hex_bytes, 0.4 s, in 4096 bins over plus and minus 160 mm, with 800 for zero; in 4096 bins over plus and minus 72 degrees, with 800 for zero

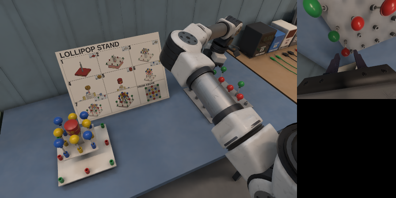R 249 539 687, -28 96 -4, 15 1 -99, 43. Base. Camera 636, -1 72 70, 100 2 0

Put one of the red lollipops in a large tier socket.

81D80387A800800800A40800800800
